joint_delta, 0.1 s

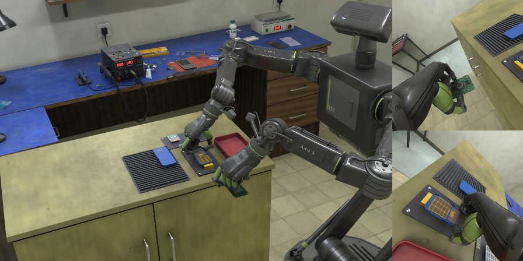R joints 102 38 -103 99 -116 66 -111, 570 -144 14, 0 0 -100, 100 -1 0, 22, tips 17 21 106, 17 73 107, 6 44 74, -10 40 66, -21 39 60. L joints 83 40 -71 97 62 -74 59, 578 123 57, 0 -22 -97, -100 3 0, 24, tips 17 -20 107, 17 -73 108, 6 -45 64, -10 -42 57, -22 -41 52. Torso joints 357. Base. Camera 1102 1204 918, -32 -81 -49, -92 39 -5

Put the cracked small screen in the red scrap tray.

R500500500500499500500499t500502500i500498500m500500500r500500500l500500500 L500500500500500500500485t500495498i500505499m500500500r500500500l500500500 B500500500
